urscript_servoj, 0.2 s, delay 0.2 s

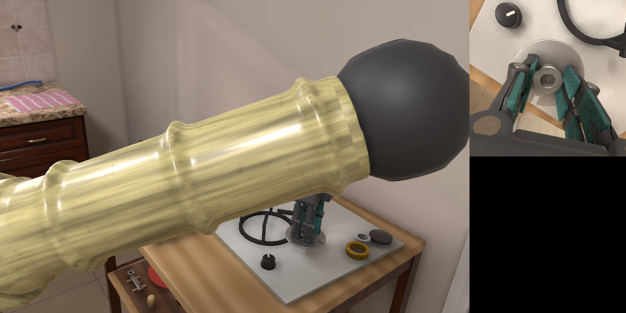R joints 130 52 35 103 -70 -66 -58, 729 -393 92, 0 0 -100, 100 5 0, 35. Torso joints 648. Camera 19 -689 602, 74 53 -40, 60 -80 3
servoj([2.2750, 0.8994, 0.6076, 1.7974, -1.2172, -1.1463, -1.0110])
rq_move(176)
set_torso([0.648])

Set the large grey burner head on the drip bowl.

servoj([2.3019, 0.7561, 0.6249, 1.8267, -1.1251, -1.1133, -0.5175])
rq_move(203)
